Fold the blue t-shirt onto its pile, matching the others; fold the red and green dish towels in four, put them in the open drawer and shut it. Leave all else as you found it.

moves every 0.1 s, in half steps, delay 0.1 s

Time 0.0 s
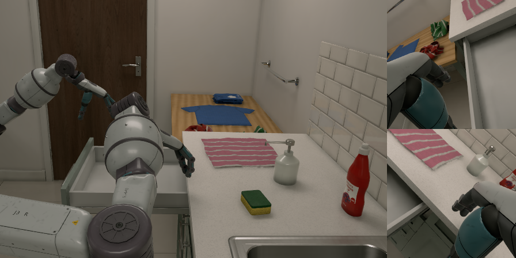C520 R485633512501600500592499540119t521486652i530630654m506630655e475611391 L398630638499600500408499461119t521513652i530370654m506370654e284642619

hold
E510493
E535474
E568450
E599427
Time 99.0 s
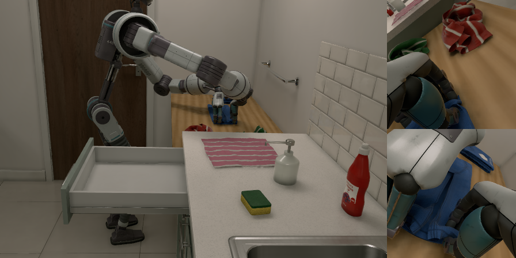C520 R568673786500600504495496600015t523543651i530577653m506580653e524578665 L541675784500600500495500600013t522455650i529423653m506421653e453643869

R501504504t500503500i500497500 L502504507m500502500
Ri500497500m500498500 L502504507t500497500i500503500
R501504504t500503500 L500504506i500503499m500502500
Rt500504499i500497499m500498500 L500504506i500503499m500502500
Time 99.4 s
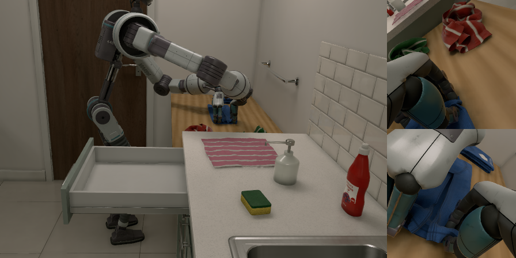C520 R568673787500600504495496600010t523545651i530574653m506577653e525578666 L541675785500600500495500600009t522453651i529425653m506422653e453643870

R501506504m500498500 Lt501497499i500504499m500503500
Rt500504499i500498500m500498500 L501504504
hold
Ri500498500 Lm500502500
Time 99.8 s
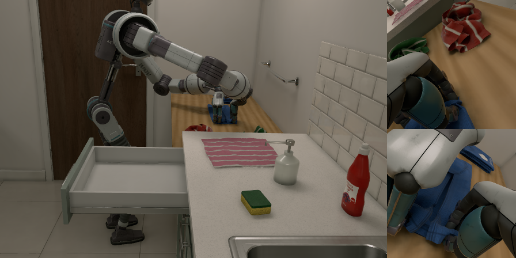C520 R568673787500600504495496600007t523546651i530572653m506575653e525578667 L541675786500600500495500600006t522452650i529426653m506424653e452643870

Rt500505499m500499501
Ri500498500 Lt501497500
Rm500498500 Li500503500
Rt500506499i500497500
Lt501496499i500504499m500502500
R500506500i500496499m500498500 Li500505499m500503500
Rt500507498m500497500
hold
Ri500496499 Lt501495499
hold
R500504500t500508498i499495499 L501504503m500503499
R501496503497500501500 L502496505t501494498i500505498
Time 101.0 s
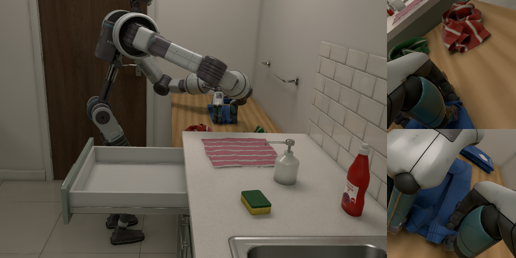C520 R568673787500600504495496600005t523546652i530571653m506572654e525578667 L541675786500600500495500600004t522451651i530428654m506426654e452643870

R501488504 L502486507499500502500
R500480506i500494498m500497499 L502480507497500501500
R500476506496500499500t500509497 L500476506i500505499
R500476506 L498476506498500499500
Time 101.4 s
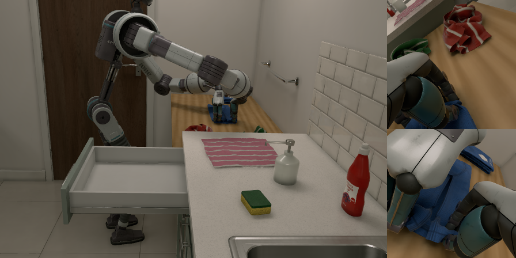C520 R568670788500600503495497600005t523547652i529571654m506572654e526577667 L541672787500600499495501600003t522451651i530428653m506427653e453643871

R499476508496500501500 L497476508496500499500
R499478508 L499480508496500501500
R500476511497500501500 L501478509496500501500
R499478508496500501500 L499478508
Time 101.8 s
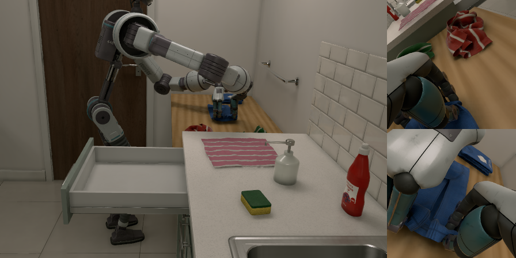C520 R568665790500600500495500600004t523547652i530571654m506571653e527575668 L541667788500600497495503600003t522451651i530428654m506427653e453642873

R499478508 L498478510497500501500
R498478510496500501500e508484507 L498478510496500501500
R499478508e509484510 L499478508
R500486506
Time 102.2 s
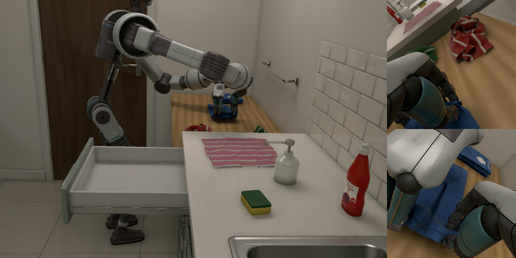C520 R568660791500600497495503600004t523547652i530571654m506571653e528572669 L541662790500600494495506600003t522451651i530428654m506427653e453641875

hold
hold
hold
L500498500
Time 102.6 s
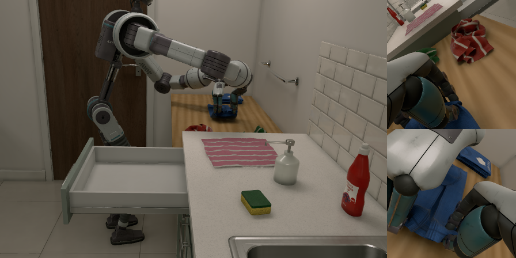C520 R568659792500600497495503600004t523547652i530571654m506571653e529571669 L541661791500600493495507600003t522451651i530428654m506428653e453640875

hold
hold
R499500502
hold
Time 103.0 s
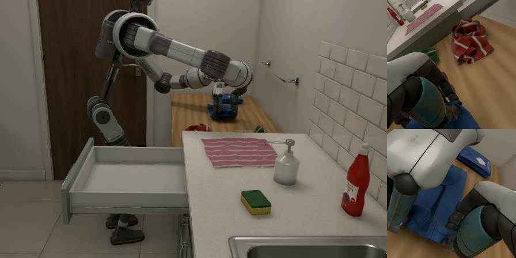C520 R568659792500600497495503600004t523547652i530571654m506571653e529571669 L541660791500600493495507600003t522451651i530428654m506428653e453640875

hold
hold
L498500499
hold
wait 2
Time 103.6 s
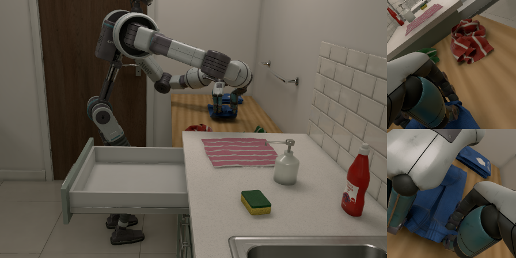C520 R568658792500600497495503600004t523547652i530571654m506571653e529571670 L540660790500600493495507600003t522451651i530428654m506428653e453640875

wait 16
R499484508496500499500 L500484511496500499500
R498468518494500500500 L500466519494500500500
R498458529492500499500 L498458529492500499500
R498460535492500499500 L497460533492500499500
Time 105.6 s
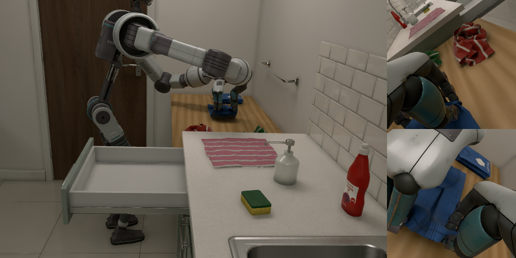C520 R568654794500600494495506600004t523547652i530571654m506571653e530570671 L540656793500600490495510599003t522451651i530428654m506428653e453640876

R499462538492500499500 L497462537492500499500
R498462540492500499500 L499464538493500502500
R498466542494500500500e525482543 L498468542493500502500
R498468546494498500500e525476543 L498470546494500500500
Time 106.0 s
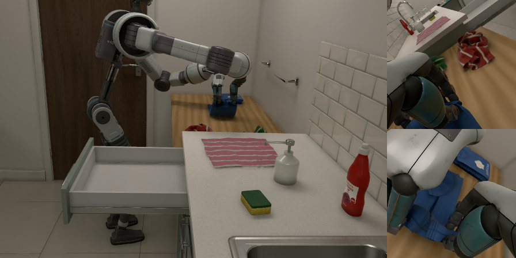C520 R567646802501599488495512599004t523547652i530571654m506571653e534567678 L540648800501599485495515599003t522451651i530428654m506428653e451638881

R498472548492500499500 L498472548492500499500
R497474550492500499500 L498474548492500499500
R499478551494500500500 L497480550494500500500
R498482552494500500500 L496482552493500502500
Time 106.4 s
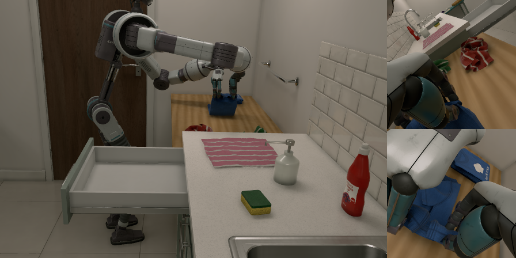C520 R567640812501598483495517598004t523547652i530571654m506571653e540563688 L539642811502598479495521598003t522451651i530428654m506428653e448637887

R497484554492500499500 L497484554493500502500
R497486556492500499500 L497488554494500500500
R497490556494500500500e518486562 L497492554494500500500
R497494556494500500500 L497496556494500500500
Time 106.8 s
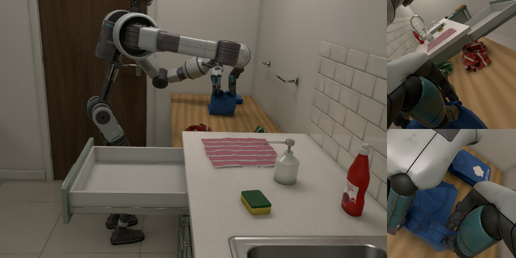C520 R566637823501597477495523597004t523547652i530571654m506571653e544561700 L539639822501597474495526596003t522451651i530428654m506428653e445636892

R497496554492500499500 L497498554494500500500
R497502554492500497500 L497502556494500500500
R497506556494500498500 L497504556492500499500
R497508556494500500500 L497508554492500499500
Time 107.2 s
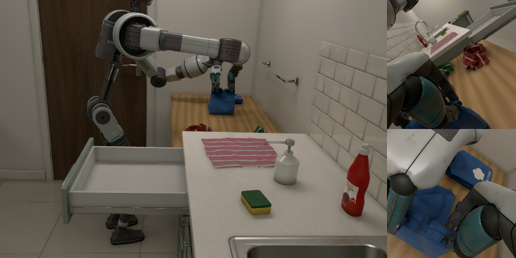C520 R566637835502596472496528596004t523547652i530571654m506571653e547559714 L538638834502595469495531595003t522451651i530428654m506428653e441635896

R497510554494500500500e507496568 L498512552493500502500
R498514552492500499500 L498514552494500500500
R497518550492500497500 L499518551494500500500
R496522547494500498500 L497522550494500500500
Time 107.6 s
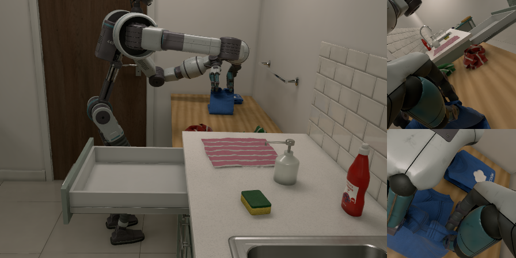C520 R565639846501594467496533594004t523547652i530571654m506571653e549559729 L538641845502593464495536593003t522451651i530428654m506428653e437635900

R498522546494498500500 L498524546494500500500
R499526544492498499500 L499526544494500500500
R497530544492500497500 L500530542494500500500
R498532540494500498500e492508557 L498532540494500500500
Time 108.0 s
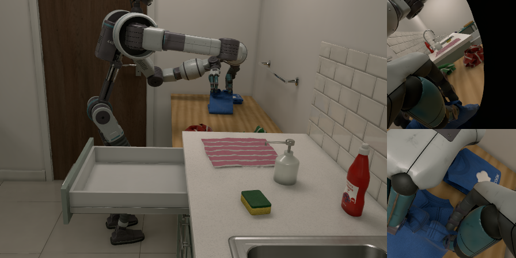C520 R565645856502592462495538592004t523547652i530571654m506571653e548562742 L537646854502591459495541591003t522451651i530428654m506428653e434635901

R498534535494500500500 L497534537494500500500
R499534533494500500500 L499534533494500500500
R497540531492500497500 L498540529494500500500
R499540527492500497500 L499540527494500500500
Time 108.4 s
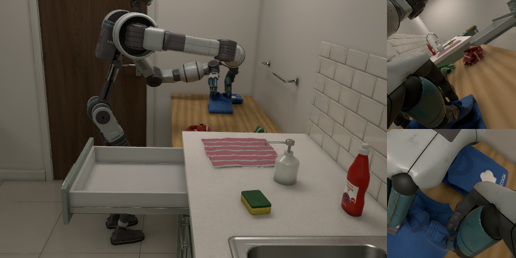C520 R564652863502590457495543590004t522547652i530571654m506571653e546565755 L537654862502589454495546589003t522451651i530428654m506428653e432636902

R500540523494500498500 L500542523494500500500
R500542519494500500500 L499544521494500500500
R498544516494500500500e487518542 L499544515494500500500
R500540513494500498500 L500540511494500498500
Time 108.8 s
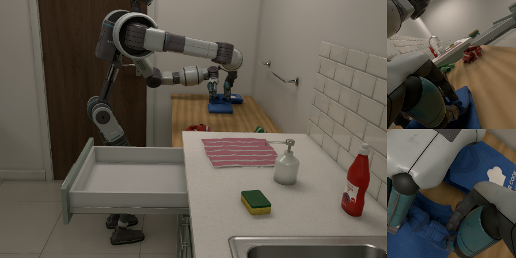C520 R564661868502588452496548588004t522547652i530571654m506571653e543570764 L536663866502586449495551586003t522451651i530428654m506428653e431637900

R500524506 L500524506
R499508502498500499500 L501508503500500500500
hold
hold
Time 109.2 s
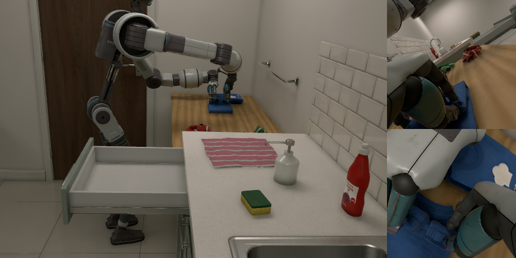C520 R564665869502587450496550586004t522547652i530571654m506571653e541572769 L537667868503585447495553585003t522451651i530428654m506428653e431638899

hold
hold
hold
hold
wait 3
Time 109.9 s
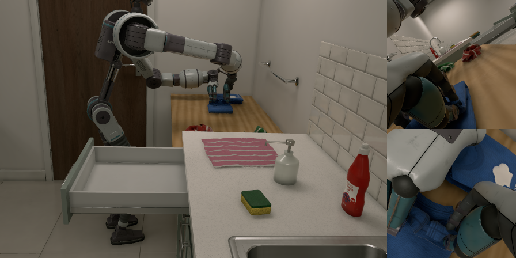C520 R564665869502587450496550586004t522547652i530571654m506571653e541572769 L537667867503585447495553585003t522451651i530428654m506428653e431638899

hold
Rt500508498 Lt501496499i500504499
Rt500504499i500497499m500499500 L499498502t500497500m500501500
R500498500t499498500i500502500m500503501 Lt500498500i500503499
Rt499494501i500505501m500505501 L499498502t500501500i500501499m500499500
R501496503i500504501m500504501 L500498500t500505501i500498500m500498501
Rt499492501i500506501m500505501 L499496502t500510502i500494501m500494501
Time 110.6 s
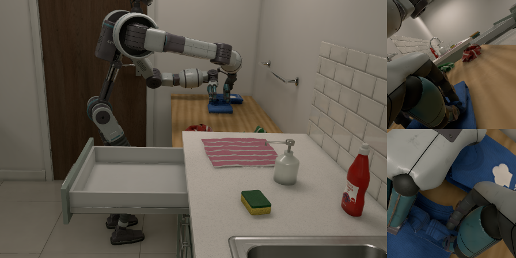C520 R564665869502587450496550586011t522543653i530574654m506575654e541572769 L537667868503585447495553585005t521453652i530428654m506427654e431638899

R499496502t500497500i500502500m500501500 L499496502t500507501i500496501m500497501
R499496502t500495500i500504500m500504500 L499496502t500508500i500495500m500495500
R499496502t501500500i500500499m500501500 L500496500t500502500i500499500m500499500
R499496502t500497500i500503500m500504500 L501496503t500504500i500496500m500497500
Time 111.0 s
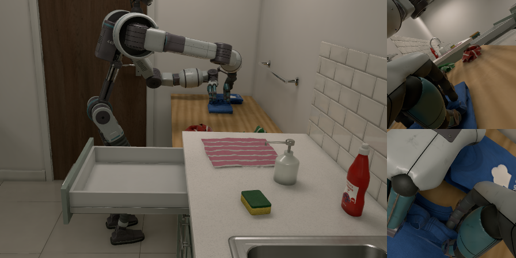C520 R564664870502587450496550586021t521537653i530579655m506578655e541572770 L536666868503585447495553585019t521462653i530422654m506422655e431638900

Rt500499500i500501500m500501500 Lt500502500i500498500
R501496503t500495500i500505500m500504500 L499496502t500505500i500495500m500495500
Rt500494500i500506500m500506500 Lt500506500i500494500m500494500
Rm500505500
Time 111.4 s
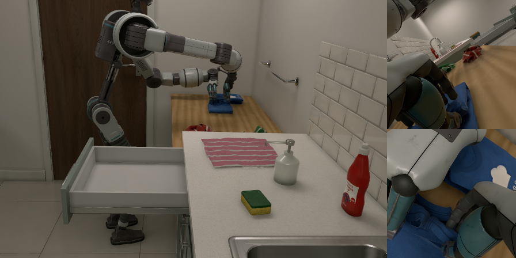C520 R564663870502587450496550586027t521534653i530582654m506582655e541571770 L536665868503585447495553585027t521466653i530418655m506418655e431638900

hold
hold
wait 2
R499496496510500502500 L501496496508500501500
R499494491521500501500 L503494492519500500500
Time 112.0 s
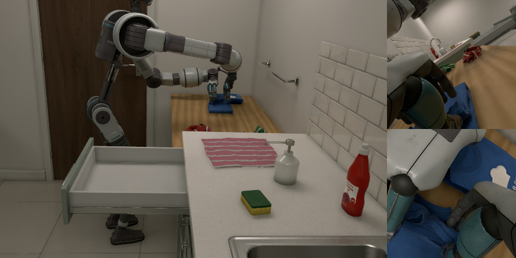C520 R564663870502587450496550586035t521530653i530586655m506585655e541571770 L536665868503585447495553585035t521469653i530414655m506415655e431638900

R498494487527500501500 L504490489523500500500
R497494486527500501500 L505492487523500502500
R498494489527500501500 L503494491523500502500
R499494491527500501500e509510435 L503494492523500500500
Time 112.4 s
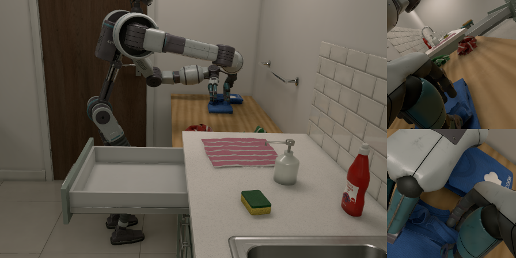C520 R563662869502594465496535594035t521530653i530586655m506586655e544573757 L537664867502592461495539592035t521470653i530414655m506415655e431636902

R499496491526500503500 L503494491523500500500
R498496489525500502500 L504492489523500502500
R498502487525500502500 L502498490523500502500
R500502489525500501500 L503502491523500502500
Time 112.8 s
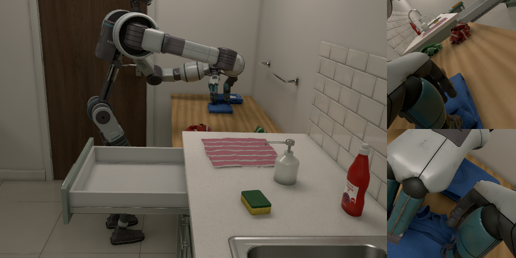C520 R563661868501599484495516599035t521530653i530586655m506586655e545576743 L538663866501597477495523597035t521470653i530414655m506415655e433633904

R500504489525500502500 L503504492523500502500
R499504491525500502500 L502504490521500501500
R500506489525500501500 L501504492521500501500
R500506489525500501500 L502506490523500502500
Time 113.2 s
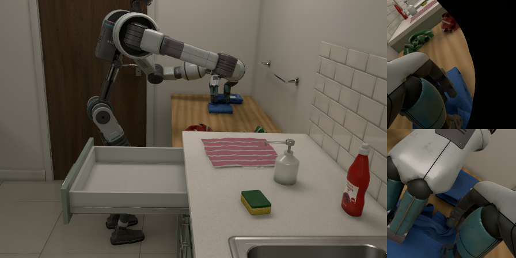C520 R563661866500600502495498600035t521530653i530586655m506586655e544583731 L538664865500600494495506600035t521470653i530414655m506415655e434631905

R500506489525500502500 L503504491523500500500
R499506491525500502500e486534457 L503504491523500500500
R497508490525500501500 L503506492521500501500
R498506493525500501500 L503504492521500501500
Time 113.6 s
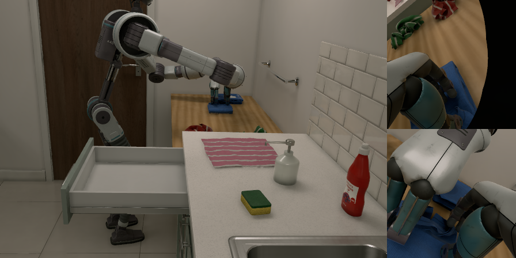C520 R563662865499598520495480598035t521530653i530586655m506586655e541590721 L539665864499599511495489599035t521470653i530414655m506415655e437629906

R499506496525500502500 L501502498521500501500
R499506504523500502500 L501502504519500500500
R499508508523500502500 L498506510519500500500
R498508510523500502500 L500506513519500500500
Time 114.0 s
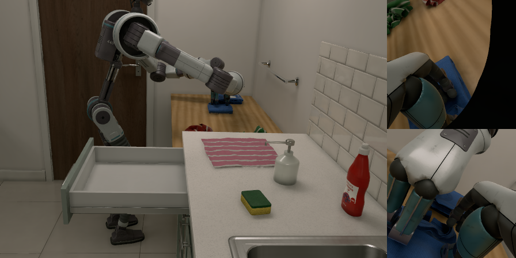C520 R562663865498593537495463593035t521530653i530586655m506586655e536600715 L539665864499597526495474596035t521470653i530414655m506415655e440627906

R498508516517500500500 L500504519513500500500
R497504526 L499502525
R497502533504500499500 L497502531502500501500
R499504533e501506528 L497504533504500501500
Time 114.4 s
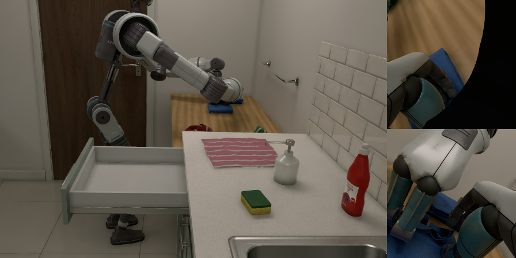C520 R562664869497588548495452588035t521530653i530586655m506586655e531610716 L539666868499594535495465594035t521470653i530414655m506415655e440626908

R497506531502500501500e501504528 L497504531
R500500530504500499500e499506527 L501502528
R499502525e496510522 L499500525502500501500
R498502525 L498502525
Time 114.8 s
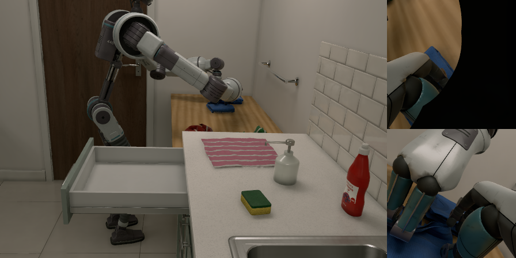C520 R562664876497587550495450587035t521530653i530586655m506586655e531612721 L539667875498593537495463593035t521470653i530414655m506415655e439624910

R498500523502500501500 L498500525
R499500521504500499500 L498500525
R498502523504500499500 L496502522
R498500523 L497500520
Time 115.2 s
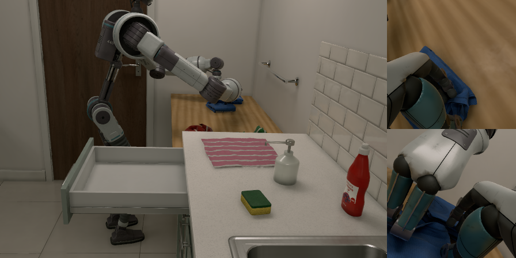C520 R561664881497586551495448586035t521530653i530586655m506586655e530614726 L538667880498593537496463593035t521470653i530414655m506415655e438623912

R500490519502502501500t501501499 L498490518
R499482515 L498480518
R500476513 L498476516
R500474513t500499501 L496476516
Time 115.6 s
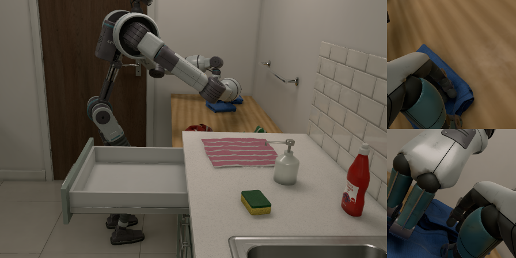C520 R561663885497585553496447585034t522531653i530586655m506586655e530614729 L537665884498593537496463593035t521470653i530414655m506415655e437622914

R499474515 L496476516
R500478513e512480509 L499476515
R499488508e509486505 L499486508
Re504496501
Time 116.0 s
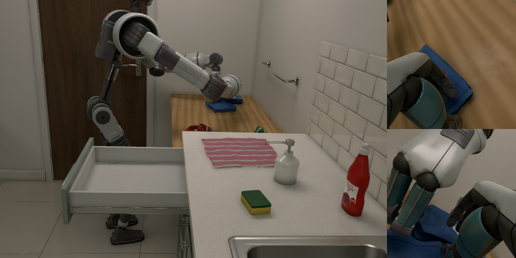C520 R561657888497585553496447585035t522530654i530586655m506586655e532611731 L537660887498593537496463593035t521470653i530414655m506415655e436619915

hold
hold
hold
R500500500
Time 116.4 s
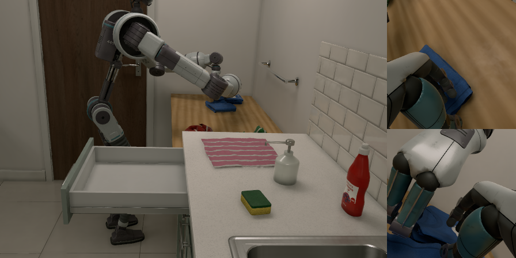C520 R561657888497585553496447585035t522530654i530586655m506586655e533610731 L537659888498593537496463593035t521470653i530414655m506415655e436619916

hold
L500502500
hold
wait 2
Le500512489
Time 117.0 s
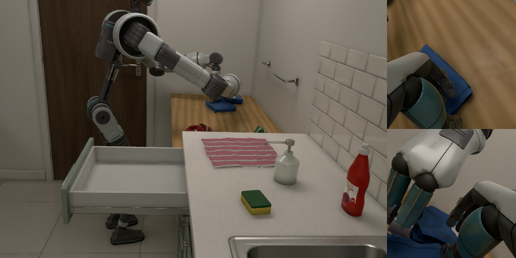C520 R561657888497585553496447585035t522530654i530586655m506586655e533610731 L537660888498593537496463593035t521470653i530414655m506415655e436619916

Le500532470
Le504548455
Le506552447
Le508550443
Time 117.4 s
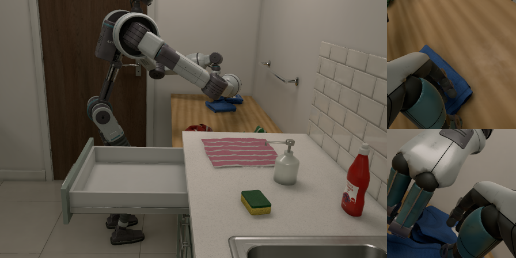C520 R561657888497585553496447585035t522530654i530586655m506586655e533610731 L537660888498593537496463593035t521470653i530414655m506415655e437625910

L502498501503500499500e511546440
Le512544438
Le513538441
hold
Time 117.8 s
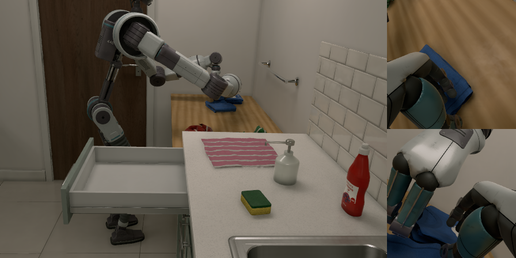C520 R561657888497585553496447585035t522530654i530586655m506586655e533610731 L537659888498593537495463593035t521470653i530414655m506415655e438635898

L500500500
hold
hold
hold
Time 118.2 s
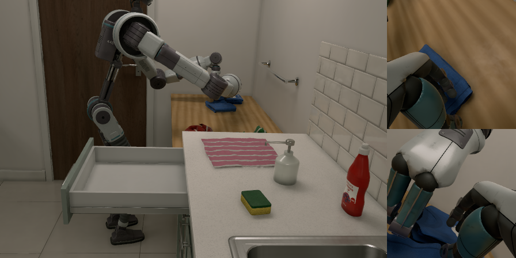C520 R561657888497585553496447585035t522530654i530586655m506586655e533610731 L537660888498593537495462593035t521470653i530414655m506415655e439638894

R497492490492496499500m500501500 L490490503492490499500t500501500i500499500m500499500e488502509
R492486480484492498500t500496500i500504500m500504500 L481480506486480497500t500505500i500496500m500495500e474498525
R491478478480490497500t500493500i500507500m500508500 L475474510484476496500t500508500i500493500m500492500e464492536
R487482478478490496500t500490500i500510500m500510500 L473476509482476496500e461492537
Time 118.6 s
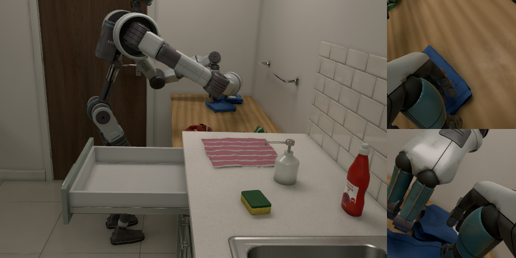C520 R561656886497588548494452587037t522529654i530586655m506587655e536605730 L535658888496594533488467594037t521471653i530413655m505413655e437638896

R491484478477490498500t500489500i500511500m500511500 L475476510482478496500e457492538
R491484478477490498500t500488500i500511500m500511500 L475478510482478496500e456490539
R491482478479490499500t500488500i500511500m500511500 L476476508482476496500e454488539
R491484478479490499500t500488500i500511500m500511500 L476478508484476496500i500499500e450488537
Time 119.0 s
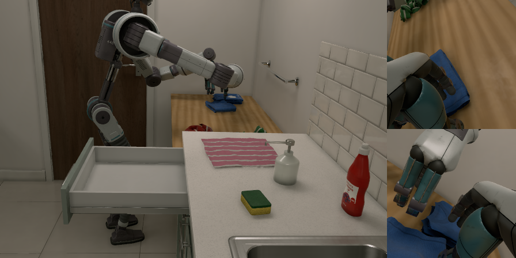C520 R558653880496594533486467593063t521517654i530600655m506600655e541593730 L529652890495598521472479593050t521477653i530407655m505406655e428636904

R491492484484492498500t500489500i500511500m500511500 L477484505487476495500t501503500i500497500m500498500e449486537
R493498489490496498500t500489500i500511500m500511500 L478494501491476495500e444490531
R495508492494496500500t500489500i500511500m500511500 L479500499494474494500e447502517
R497504490494496500500t500490500i500509500m500510500 L482500498494474494500
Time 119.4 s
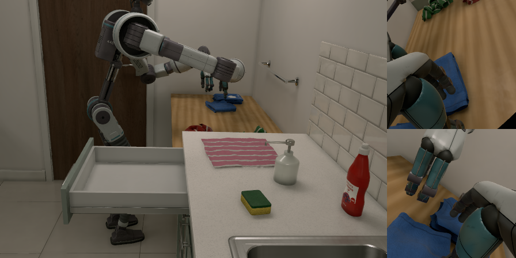C520 R556651876496597522481478596091t521502654i530614655m506614655e543587731 L525649890495599511454488588054t521479653i530405655m505405655e417633912

R497504490494496498500i500506500 L480500497494476494500
R497504490494496498500 L481498500494474494500
R495506492494496500500 L479500499494474494500
R495506492494496500500 L480500497496476494500
